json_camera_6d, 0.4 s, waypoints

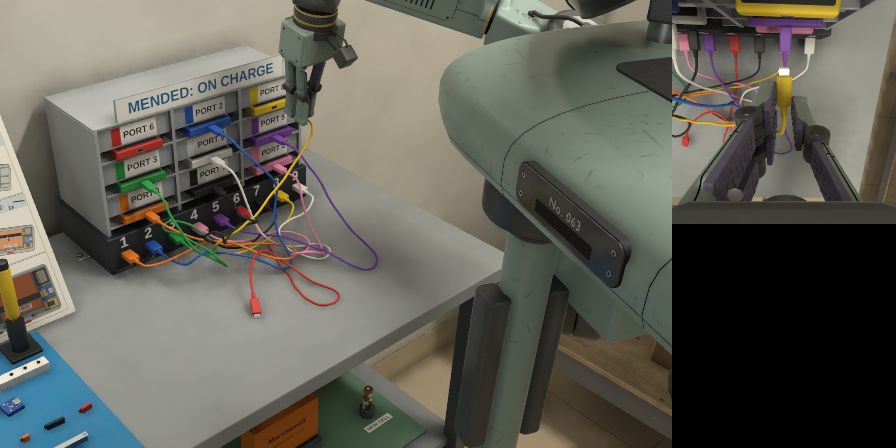R -52 -182 1295, -14 76 64, 73 -36 58, 12. Base. Camera 737, 2 -85 -52
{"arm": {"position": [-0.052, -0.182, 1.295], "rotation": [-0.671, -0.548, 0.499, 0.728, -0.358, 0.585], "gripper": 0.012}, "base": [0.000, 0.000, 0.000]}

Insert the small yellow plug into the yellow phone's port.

{"arm": {"position": [-0.073, -0.187, 1.320], "rotation": [-0.650, -0.556, 0.518, 0.745, -0.329, 0.581], "gripper": 0.000}, "base": [0.000, 0.000, 0.000]}
